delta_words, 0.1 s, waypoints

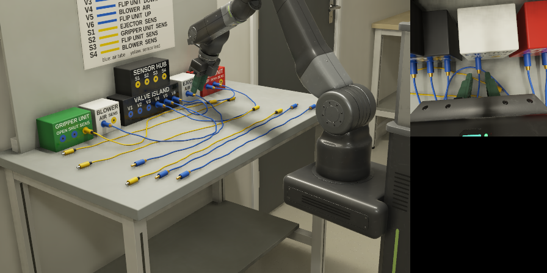R -47 526 1929, -31 92 25, 62 0 78, 26. Base. Camera 589, -1 35 94, 100 4 0

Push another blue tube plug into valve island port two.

R right 39 up 48 near 71 tipnear 1 ccw 9 B500500500
